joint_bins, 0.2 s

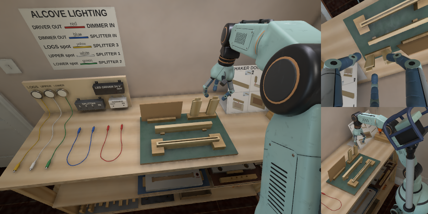R joints 12 24 71 2 78 -50, 538 -107 262, -1 0 -100, 79 61 0, 66, tips 0 -44 147, 34 20 147, -34 20 147. Torso joints 270. Base. Camera 55 201 664, 72 -8 -69, -10 -99 0

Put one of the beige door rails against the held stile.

131 140 112 129 131 154 90 128 133 127 127 127 128 129 127 128 128 128 128 128
